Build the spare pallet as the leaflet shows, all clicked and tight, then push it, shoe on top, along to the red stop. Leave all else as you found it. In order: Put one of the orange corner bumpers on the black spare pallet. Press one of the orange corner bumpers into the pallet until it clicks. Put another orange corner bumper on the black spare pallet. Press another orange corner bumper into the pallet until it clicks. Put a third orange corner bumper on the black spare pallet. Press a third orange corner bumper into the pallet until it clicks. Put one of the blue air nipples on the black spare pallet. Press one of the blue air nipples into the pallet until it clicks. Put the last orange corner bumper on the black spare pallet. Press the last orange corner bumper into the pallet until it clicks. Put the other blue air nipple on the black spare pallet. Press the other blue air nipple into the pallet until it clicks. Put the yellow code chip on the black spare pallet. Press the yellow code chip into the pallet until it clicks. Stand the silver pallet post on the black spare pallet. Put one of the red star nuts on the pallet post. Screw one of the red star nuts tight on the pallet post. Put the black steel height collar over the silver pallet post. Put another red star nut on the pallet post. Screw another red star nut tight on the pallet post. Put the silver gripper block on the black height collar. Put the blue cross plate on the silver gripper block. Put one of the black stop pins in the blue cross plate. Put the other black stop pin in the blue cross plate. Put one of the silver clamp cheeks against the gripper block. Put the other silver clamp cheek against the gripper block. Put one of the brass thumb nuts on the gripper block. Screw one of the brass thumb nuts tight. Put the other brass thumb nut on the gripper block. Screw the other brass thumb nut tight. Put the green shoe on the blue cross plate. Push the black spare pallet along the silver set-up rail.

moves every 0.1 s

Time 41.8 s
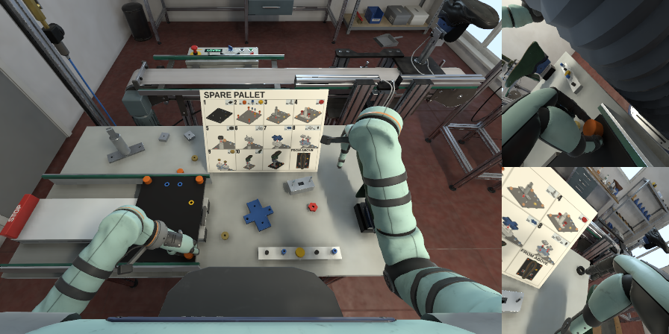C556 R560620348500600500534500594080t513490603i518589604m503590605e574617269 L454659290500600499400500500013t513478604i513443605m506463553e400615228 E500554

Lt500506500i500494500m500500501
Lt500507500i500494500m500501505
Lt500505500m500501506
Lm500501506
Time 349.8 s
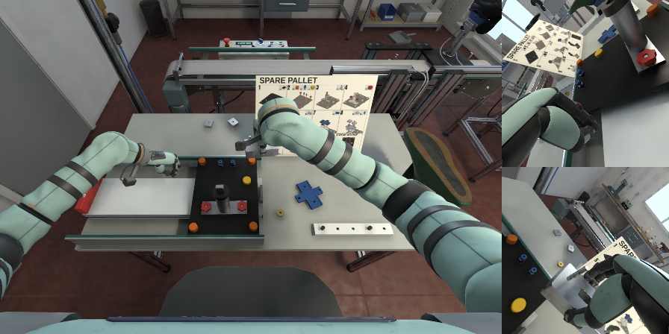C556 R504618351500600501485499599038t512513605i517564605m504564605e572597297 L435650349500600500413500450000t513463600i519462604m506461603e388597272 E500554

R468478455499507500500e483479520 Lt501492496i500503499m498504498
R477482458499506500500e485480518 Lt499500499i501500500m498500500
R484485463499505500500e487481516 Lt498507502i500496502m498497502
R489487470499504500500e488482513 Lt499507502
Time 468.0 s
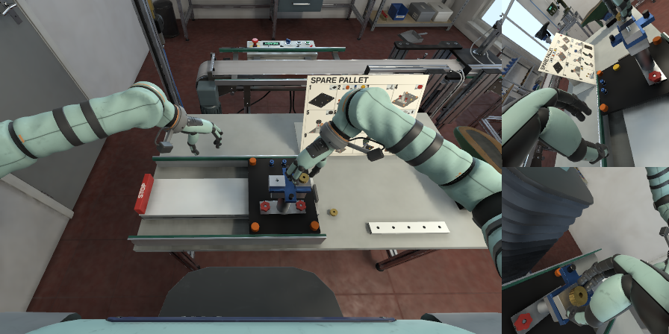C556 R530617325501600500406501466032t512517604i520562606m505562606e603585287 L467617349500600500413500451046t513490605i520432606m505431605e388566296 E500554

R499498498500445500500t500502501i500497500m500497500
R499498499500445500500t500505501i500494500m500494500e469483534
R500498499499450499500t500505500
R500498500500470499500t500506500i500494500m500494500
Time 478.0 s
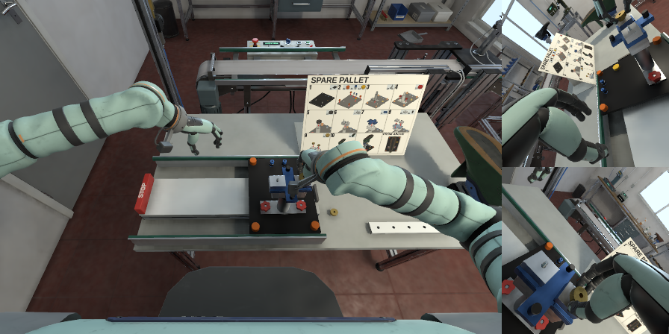C556 R530617325501600499485501599019t514523604i520555605m505555605e601594282 L468617349500600500413500451046t513490605i520432606m505431605e388566296 E500554

R501499498500447500500t500498500i500503500m500502500
R501498499500445500500t500497500i500503500m500503500
R500498499500445501500t500495500i500506500m500506500
R500498500500446501500t499496500e509482503
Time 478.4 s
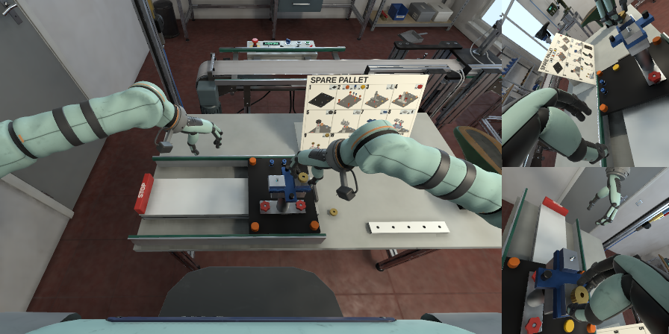C556 R530617325502600500416502555028t513519604i520560605m505560605e613582279 L467617349500600500413500451046t513490605i520432606m505431605e388566296 E500554

R500498500500446501500i500503500m501503500
R500498500499446501500e489493520
R500498500499446501500t500499500
R499498499499446500500
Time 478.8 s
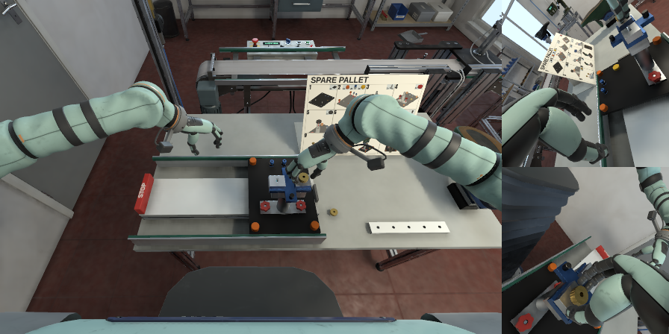C556 R530617325501600501401501485031t513518604i520562605m506562606e609578286 L467617349500600500413500451046t513490605i520432606m505431605e388566296 E500554

R499498498499446500500
R499498499499446500500t500503500i500498500m500497500
R499498499499445499500t500505500i500496500m500494500
R499498499500449499500
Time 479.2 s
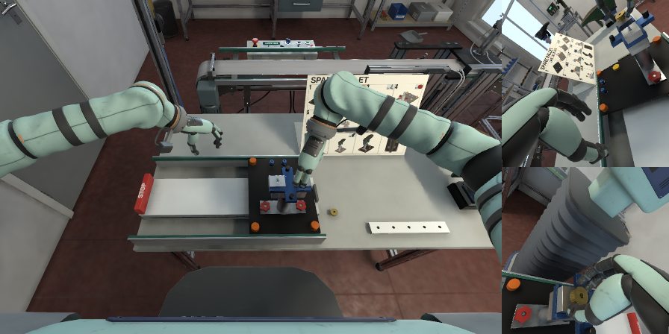C556 R530617325500600500452500412025t513520604i520559605m506558606e597574300 L467617349500600500413500451046t513490605i520432606m505431605e388566296 E500554

R500498499500470499500t500504500i500496500m500494500
R500498498500495499500t500504500i500496500m500494500
R501498498500522499500t500504500i500496500m500494499e511509489
R502498498500544500500t500499500i500496500m500500499
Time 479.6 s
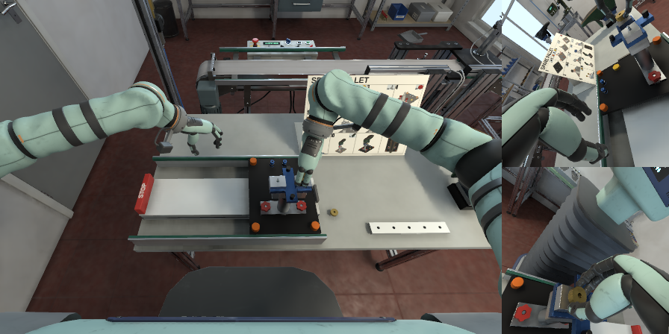C556 R530617325501600500445501416019t512522605i520555605m506553606e595573301 L468617349500600500413500451046t513490605i520432606m505431605e388567295 E500554

R502499498500552501500i500496500
R501499499501554501500t501506499i499499500m500496499
R501499500501554500500t502514497i499498499m499492498
R501499499500554501500t502519495i499494498m499489497e525506469
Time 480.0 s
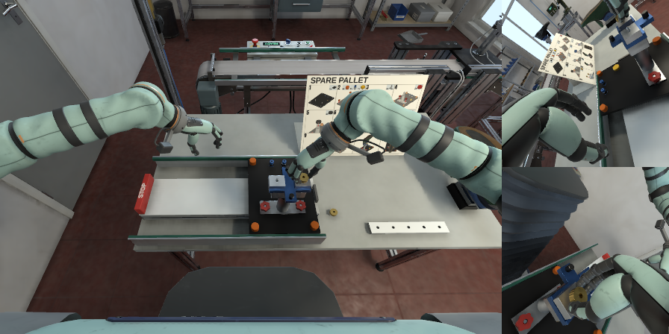C556 R530617325502600500401502484017t513524605i520554605m505554606e607577289 L467617349500600500413500451046t513490605i520432606m505431605e388567296 E500554

R500499499500554501500i499492498m499489496
R500499499501554501500i499492498e515505478
R500499499501554501500
R500499499501554501500e497516492
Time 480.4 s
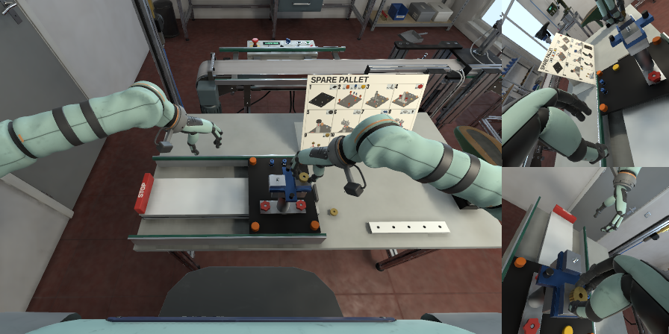C556 R530617325501600500421501561016t513524605i520553605m505553606e614579279 L467617349500600500413500451046t513490605i520432606m505431605e388566296 E500554

R500499499501554501500
R500499499501555501500
R500499499500555500500
R500498499500551499500
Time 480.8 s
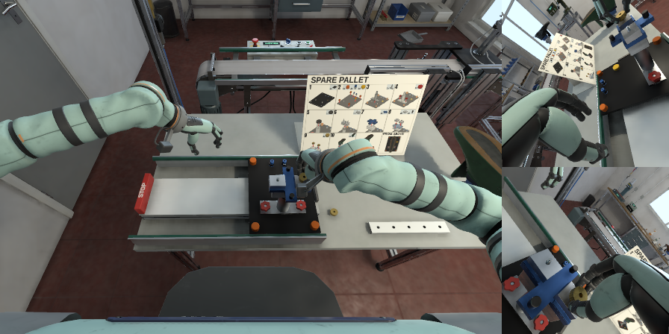C556 R530617325500600499492501600016t513524605i520553605m505553606e605589283 L467617349500600500413500451046t513490605i520432606m505431605e388566296 E500554

R500498499502531499500e471518511
R500498499502510499500
Rt500517494m500489495
Rt500514496i499495498m500490496
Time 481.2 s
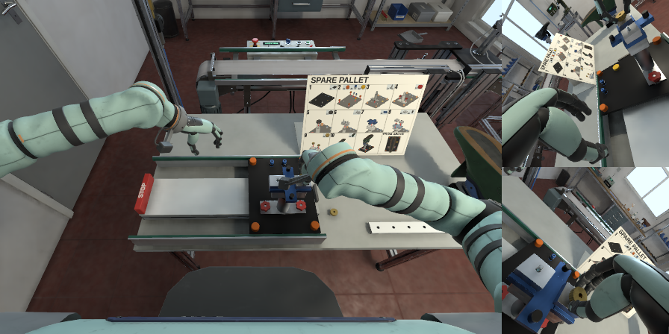C556 R530617325500600500510500599016t513524605i520553605m505553606e598594285 L467617349500600500413500451046t513490605i520432606m505431605e388566296 E500554

Rt500509498i499497499m500494498
Rt500503499i500499499m500498499
R500499499500495500500t500499500i500501500m499500500
R500499499499476500500i500501500m500501500
R501499498499456500500t500499500i500502500m500502500
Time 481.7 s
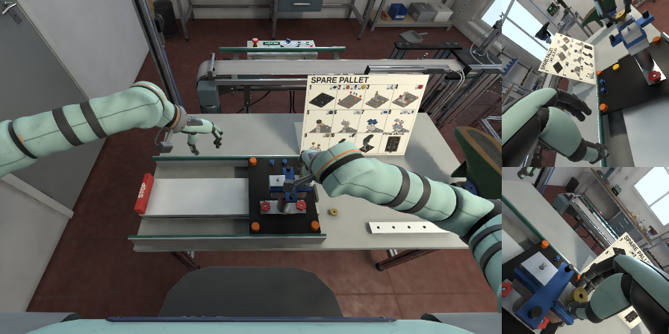C556 R530617325501600499494501600019t513522605i520555605m505555606e602591284 L467617349500600500413500451046t513490605i520432606m505431605e388566296 E500554

R501499499500447500500t500498500i500502500m500503500
R501498499501445501500t500495500i500506500m500506499
R500498499500446501500t500494500i500507500m500507499
R500498500500446501500t500496499i500505500m500505499e508480504
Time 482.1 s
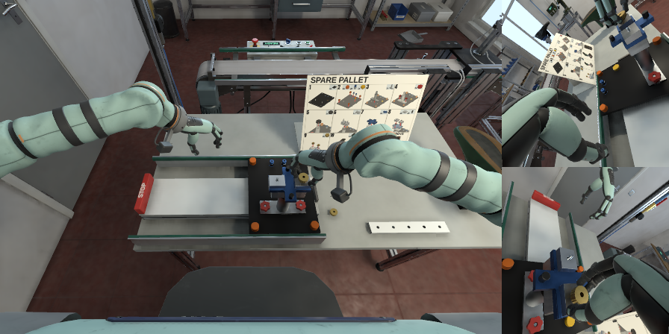C556 R530617325502600500423502563029t513518605i521560605m505560605e614579280 L467617349500600500413500451046t513490605i520432606m505431605e387566296 E500554

R500498501499446501500t500498500m500502500
R499498500499446501500
R499498499499446501500m500499500e480499525
R500498499499446500500
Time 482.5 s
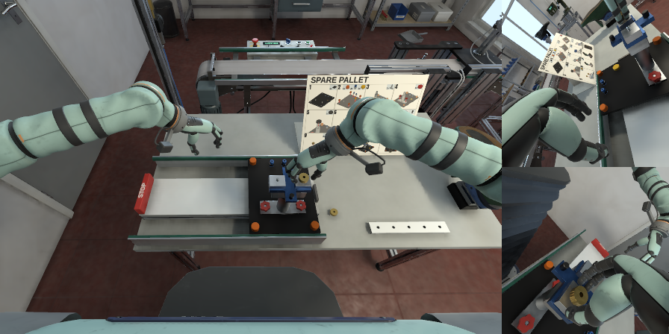C556 R530617325501600501401501486033t513516605i521562605m505562605e610576287 L467617349500600500413500451046t513490605i520432606m505431605e388566296 E500554

R499498499499445500500t500501500
R499498499499445500500t500504500i499498500m500497500
R499498498500445500500t500506500i499496500m500495500
R499498498500450499500t500506500i500496500
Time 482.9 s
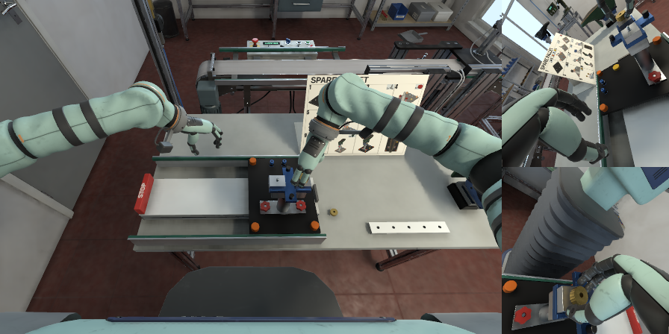C556 R530617325500600501436500423030t513518605i520561605m505560605e597572300 L467617349500600500413500451046t513490605i520432606m505431605e388566296 E500554

R499498499500470499500t500505500i500496500m500495500
R500498499500495499500t500505500i500496500m500495500
R501498498500522499500t499500500i500496500m500495500
R502498498500544500500i500496500m500495500
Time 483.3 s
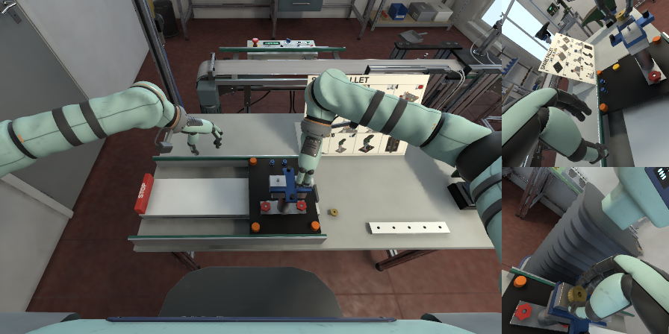C556 R530617325501600500453501412020t513523605i520556605m505554605e595571302 L468617349500600500413500451046t513490605i520432606m505431605e388566295 E500554

R502499498500552501500t500503499i499500500m500499500e531514471
R501499499500554501500t502511497i499498499m500497498
R501499500500554500500t503518495i499496498m500494496
R501499499501554500500t503520494i499492498m500491496
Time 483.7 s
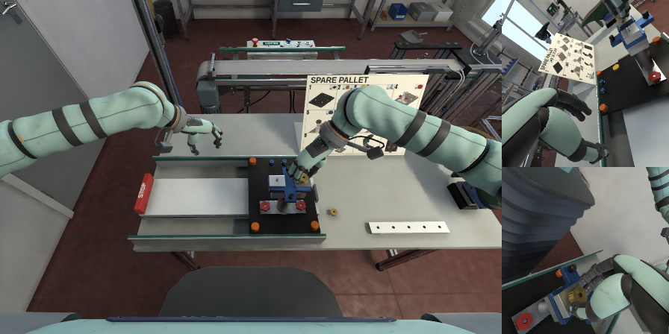C556 R530617325502600500404501474018t512524604i519555605m505554605e608575289 L467617349500600500413500451046t513490605i520432606m505431605e388566296 E500554

R500498499501554501500t503517495e522503472
R499498498501554501500
R499499498501554501500
R499499499501554501500e497517492
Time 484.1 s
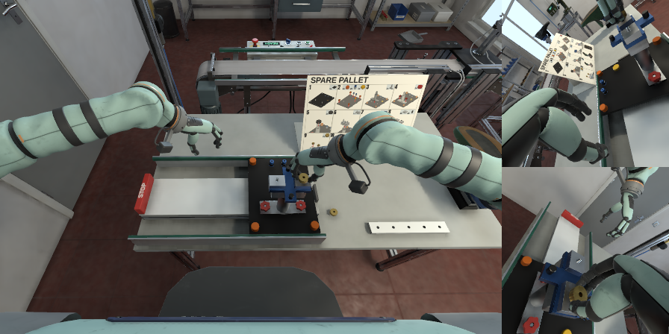C556 R530617325502600500415501553017t512525604i520555605m506554605e615576280 L467617349500600500413500451046t513490605i520432606m505431605e388566296 E500554

R499498499501554501500
R499498499501555501500
R499499499501555500500
R499498499501551499500
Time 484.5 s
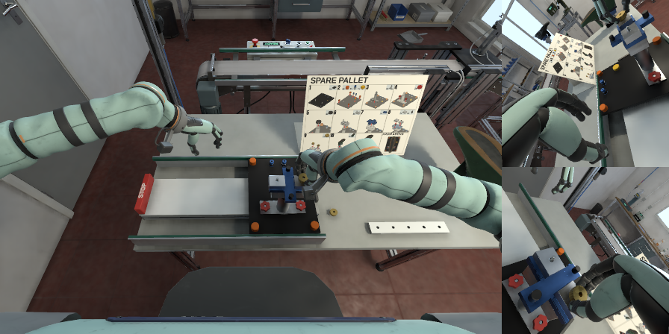C556 R530617325500600499483501598017t513525604i520555605m506554605e606587284 L467617349500600500413500451046t513490605i520432606m505431605e388567296 E500554

R499498500501531499500
R499498500501510499500
hold
hold
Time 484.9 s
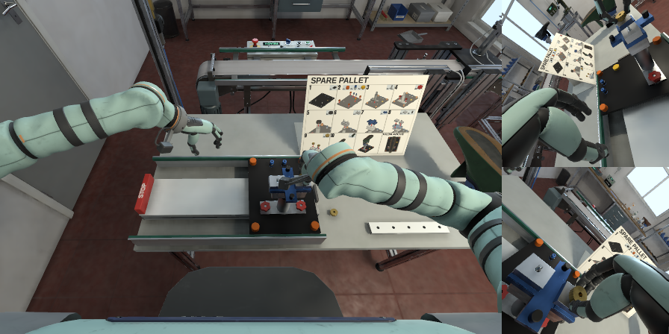C556 R530617325500600500510500599017t512525604i520555605m506554605e599591287 L467617349500600500413500451046t513490605i520432606m505431605e388567296 E500554

Rt502513496i499494498m499493497
R500498499500495500500t501504499i500498499m500498499
R500499499500476500500t500499500i500501500m500501500
R500499499500456500500t500499500i500501500
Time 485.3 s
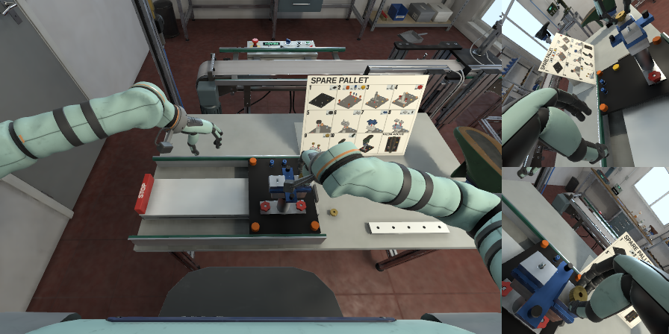C556 R530617325501600499494501600018t513524605i520556605m505554605e603589285 L467617349500600500413500451046t513490605i520432606m505431605e388567296 E500554

R500498499500447500500t500498500i500502500m500502500
R500499498500445500500t500498500i500503500m500502500
R500498499500446501500t499494500i500506500m500506500
R500498500500446501500i500506500m500507499e508481502
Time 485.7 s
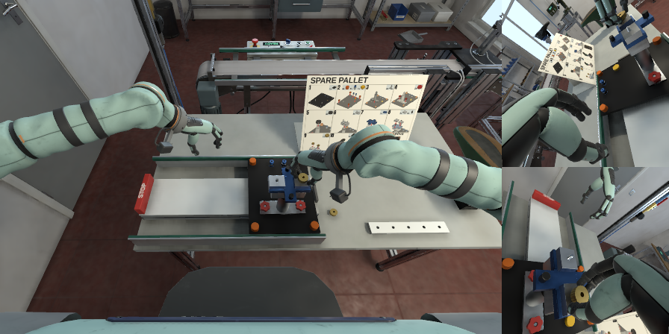C556 R530617325502600500423502563025t513521605i520559605m505558606e614576281 L467617349500600500413500451046t513490605i520432606m505431605e388567296 E500554

R500498500500446501500t500496500i500503500
R500498500499446501500m500502500
R499498500498446501500i500499500m500499500e480500525
R499498499499446500500
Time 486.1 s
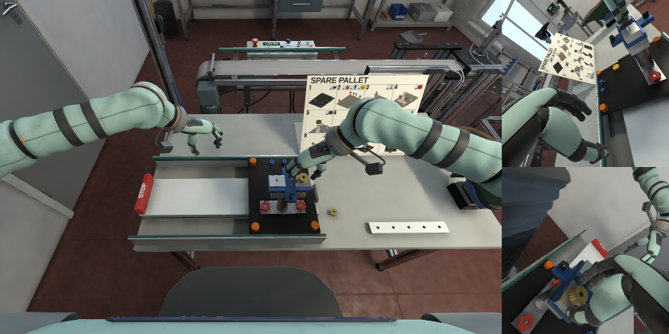C556 R530617325501600501401501486032t513517605i520562605m505563605e611573288 L467617349500600500413500451046t513490605i520432606m505431605e388567296 E500554

R499498499499446500500
R499498498499446499500t500504500i500498500m500498500
R499498498499445499500t500506500i500495500m500496500
R499498499499449499500m500496500
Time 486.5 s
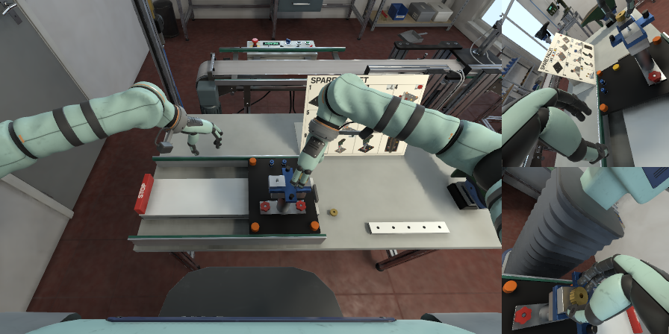C556 R530617325500600500444500417027t513520605i520560605m505560605e597571301 L467617349500600500413500451046t513490605i520432606m505431605e388567296 E500554

R500498499500470499500t500505500i500495500m500496500
R500498498500495499500t500505500i500495500m500496500
R501499498500522500500t500499500i500495500m500496500
R502499498500544500500i501500500m500496500
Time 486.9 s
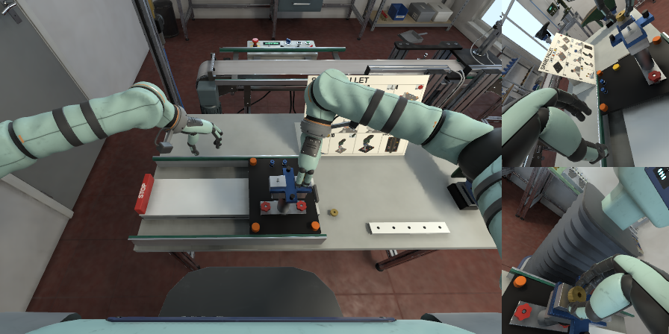C556 R530617325501600500453500412020t512522605i520555606m505555605e596570302 L468617349500600500413500451046t513490605i520432606m505431605e388566295 E500554

R502499498500552500500t500500499m500495500
R501499499501554501500t501504499i500498499m501500500
R501499500501554501500t501510498i499495499m500497499e530507468
R501499500500554501500t502516496i498492498m500494497
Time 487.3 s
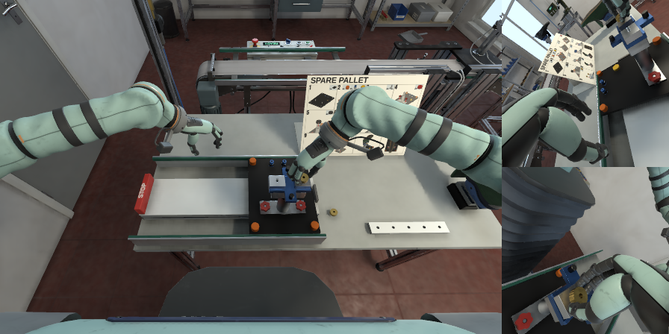C556 R530617325501600500404501474019t512523604i521554605m506555606e609573290 L467617349500600500413500451046t513490605i520432606m505431605e388567296 E500554

R500499499500554501500t502518495i498491498m499490496
R500499499501554501500e514502480
R500499499501554500500
R500499498501554500500i499491497
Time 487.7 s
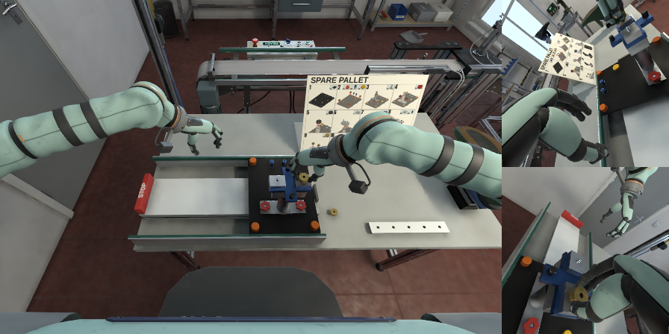C556 R530617325502600500415502553017t512525604i520554605m505555605e615573281 L467617349500600500413500451046t513490605i520432606m505431605e388567296 E500554

R500499499501554501500
R500498499501555501500e477529510
R500498499501555500500
R500499499501551500500
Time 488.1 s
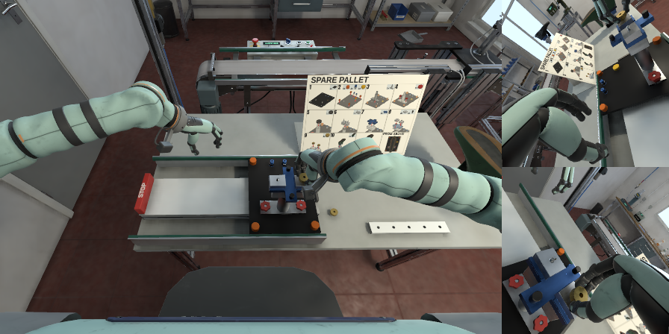C556 R530617325500600499472501596016t512525604i521553605m505554605e607584285 L467617349500600500413500451046t513490605i520432606m505431605e388566296 E500554

R500498500502531499500
R500498500501511499500
R501498499
Rt504511497i498494498m500494497
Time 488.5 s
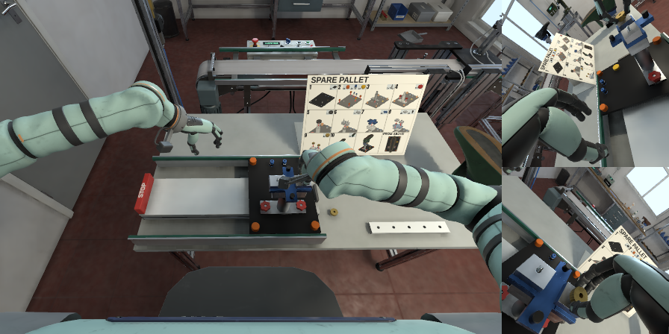C556 R530617325500600500511500599016t511525604i521553605m505554605e600588289 L467617349500600500413500451046t513490605i520432606m505431605e388566296 E500554

hold
Rt502509498i499496499m500495498
R500498499501499500500t500503500i500498500m500499500
R500499499500493500500t499500500i501500500m500501500
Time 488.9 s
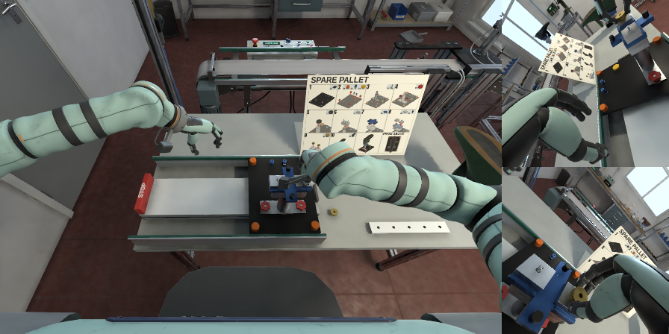C556 R530617325500600500510500599017t512524605i520554605m505554605e600588288 L467617349500600500413500451046t513490605i520432606m505431605e388566296 E500554

R500499498499474499500t499499500i500501500m500501500
R500499498500455499500i500502500m500502500
R501499499500447500500t499498500i500502500m500502500
R501498499500445501500t500494500i500506500m500506500
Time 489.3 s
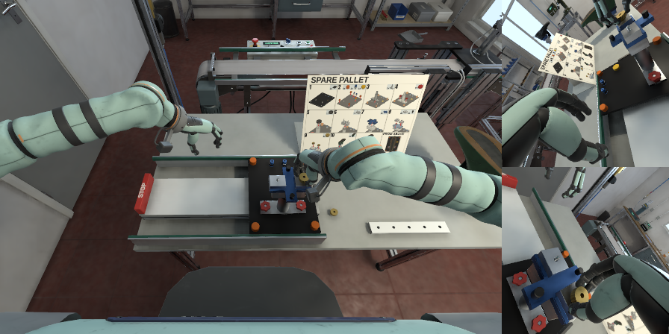C556 R530617325502600499453502588022t511522605i521556606m505557606e611580283 L467617349500600500413500451046t513490605i520432606m505431605e388566296 E500554

R501498499500445501500
R500498500500446501500t501496500i499504500m500503500
R500498501499447501500
R500498501499446501500e488497517
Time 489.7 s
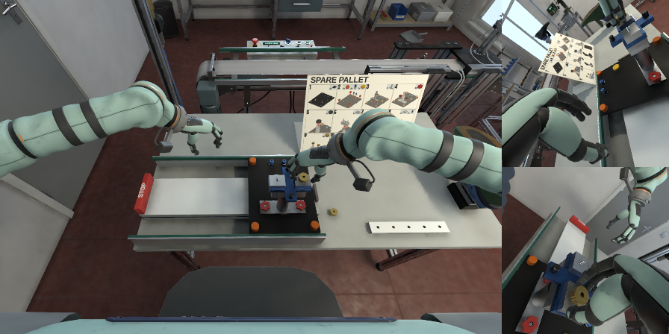C556 R530617325502600501403502525031t512517605i520561606m505562606e615570284 L467617349500600500413500451046t513490605i520432606m505431605e388566296 E500554

R499498500499446501500
R499498499499446501500
R499498498499445500500
R499498498499445499500t501506500i500496500m500496500
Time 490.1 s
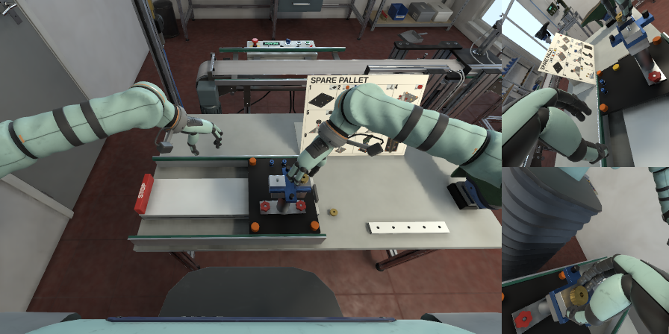C556 R530617325500600501417501445031t512517605i520561606m505562606e605571295 L467617349500600500413500451046t513490605i520432606m505431605e388567296 E500554

R499498498499446499500t501508500i500494500m500494500
R499498499500451499500i500494500
R499498499500472499500t500506500i500494500m500494500
R500498498500498499500t499500500i500494500m500494500
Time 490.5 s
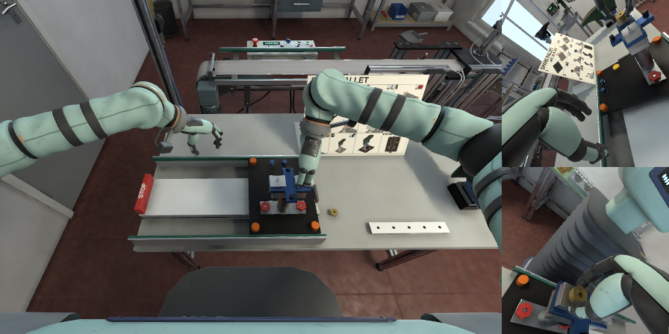C556 R530617325500600500467500406020t513523605i520556606m505556606e593567304 L468617349500600500413500451046t513490605i520432606m505431605e388566295 E500554

R501498498500525500500t499500499i500499499m500494499
R501499498500545500500t500507498i499496499m500498499
R502499499500553500500t501516496i499495498m500497498
R501499499500554501500t503521494i499492498m500494497
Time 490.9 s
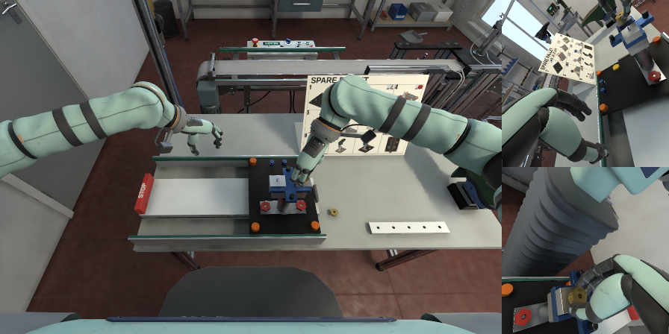C556 R530617325501600500421501439018t511523605i520554606m505554606e603570297 L467617349500600500413500451046t513490605i520432606m505431605e388566296 E500554

R501499499501554501500t504521493i499491497m500492496
R500499499501554500500t504519494e527501471
R500499499500554501500t504518494i498490497m499491496
R500499498500554501500t504518494
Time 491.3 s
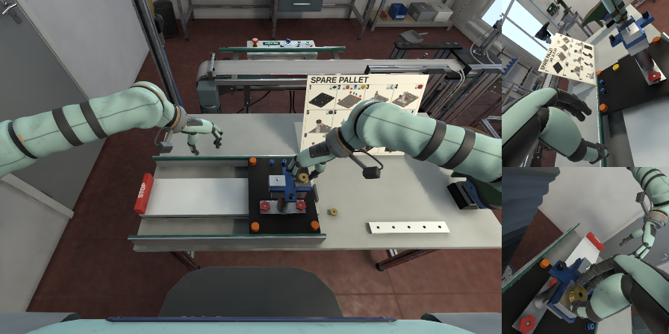C556 R530617325501600500402501517016t512525605i521554605m506554605e614569285 L467617349500600500413500451046t513490605i520432606m505431605e388566296 E500554

R500499498501553500500e506508488
R499499498501554501500
R499499499501555501500
R499498499501555501500
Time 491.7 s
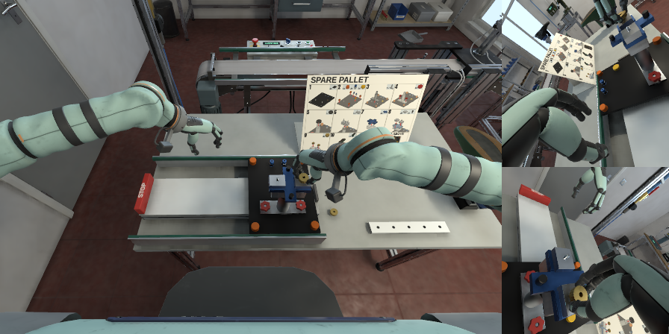C556 R530617325501600499446501584016t512525605i521554606m505553605e613576283 L467617349500600500413500451046t513490605i520432606m505431605e388566296 E500554

R499498499501555500500
R499498500501549499500
R499498500502528499500
R499498500501509499500
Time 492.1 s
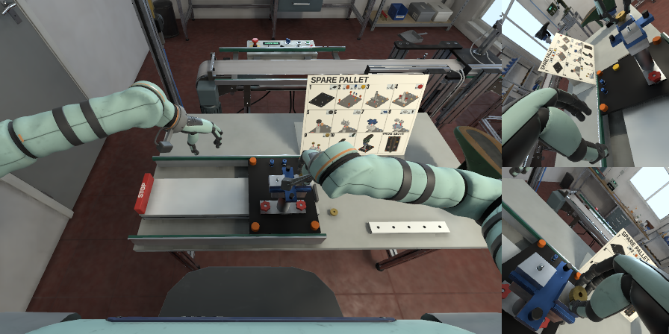C556 R530617325500600500509500600016t512525605i521554606m505553605e602584290 L468617349500600500413500451046t513490605i520432606m505431605e388566296 E500554

Rt505518494m500492497
hold
Rt503513496i498493498m500494498
R499498499501499500500t500504499i499498499m500498499
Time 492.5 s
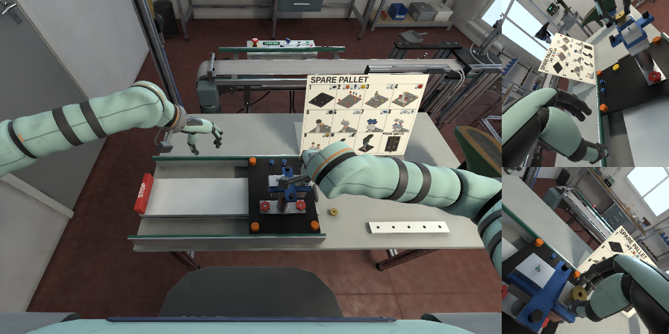C556 R530617325500600500510500599016t514525605i521554606m505553605e601584290 L467617349500600500413500451046t513490605i520432606m505431605e388566296 E500554

R499499498500494500500t499500500i500501500m500501500
R500499498499474499500t499499500m500502500
R500499498500455500500t500498500i500502500m500502500
R500499498500447500500t500498500i500502500m500502500
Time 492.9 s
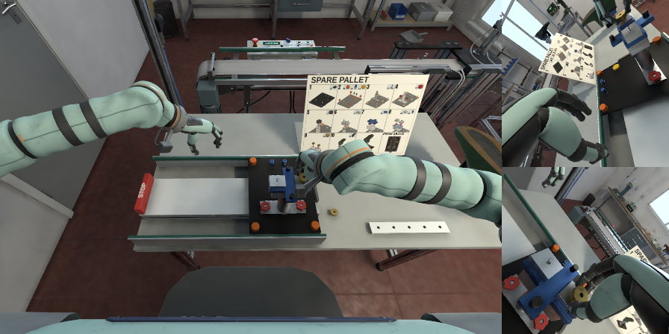C556 R530617324501600499473501596021t513523605i521556606m505556606e609580285 L467617349500600500413500451046t513490605i520432606m505431605e388566296 E500554

R501499498500445500500t500494500i500507500m500506500
R501498499500445501500m500507500
R500497500500446502500i499504499m500506499
R500497501499446501500m500501500e496488511
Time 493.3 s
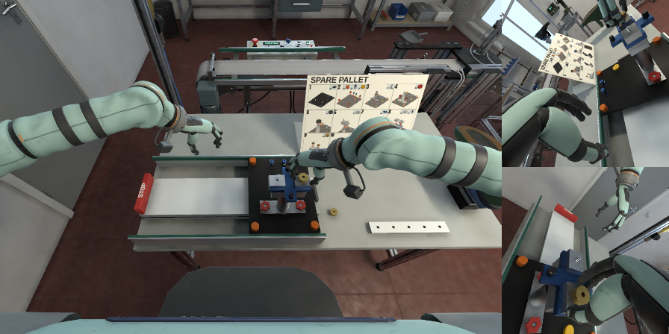C556 R530617324502600500415502553031t512518605i521562606m505562606e616568283 L467617349500600500413500451046t513490605i520432606m505431605e388566296 E500554

R500498501499446501500i499500500
R499498500499446501500
R499498499499446500500
R499498498499446500500i500499500
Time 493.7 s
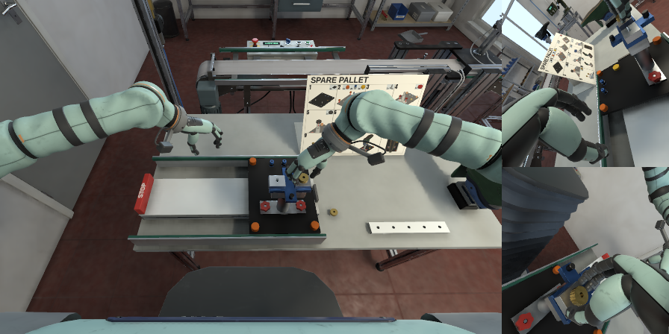C556 R530617325501600501407501463032t512517605i520562606m505562606e608568292 L467617349500600500413500451046t513490605i520432606m505431605e388566296 E500554

R499499498499446500500t500504500i500496500m500496500
R499498499499446499500t500506500i500494500m500494500
R499498499500451499500
R499498499500472499500t500505500i500494500m500494500
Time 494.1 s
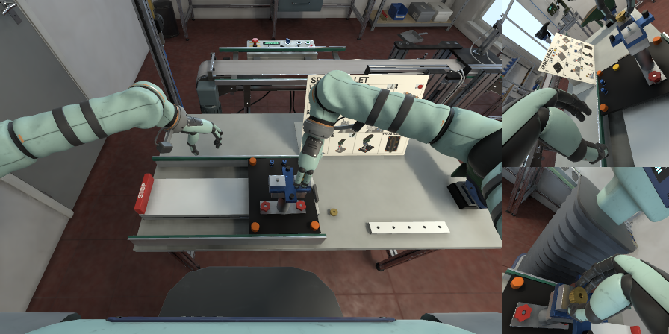C556 R530617325499600501461500408023t513521605i520557606m505557606e594566304 L467617349500600500413500451046t513490605i520432606m505431605e388566296 E500554

R500498498500497499500t500505500i500494500m500494500
R501498498500525499500t500500499i500494500m500494500
R501499498500545500500t500500499i500500499m500494499
R502499498500552500500t501506499i500496499m500498499
